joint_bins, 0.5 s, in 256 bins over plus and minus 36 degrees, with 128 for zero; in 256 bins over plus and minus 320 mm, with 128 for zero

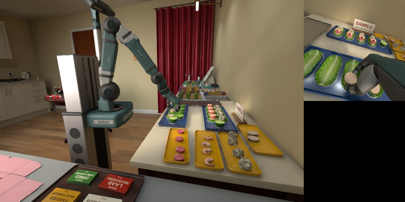R joints -14 2 145 5 46, 417 127 34, -9 42 -90, 90 -36 -26, 21, tips 15 21 124, 15 71 125, 6 43 69. Torso joints 519. Base. Camera 424 -799 314, -15 96 -23, 99 14 -4

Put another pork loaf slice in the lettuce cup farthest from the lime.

128 125 127 132 128 79 128 126 128 128 130 128 128 128 129 128 128 128 128
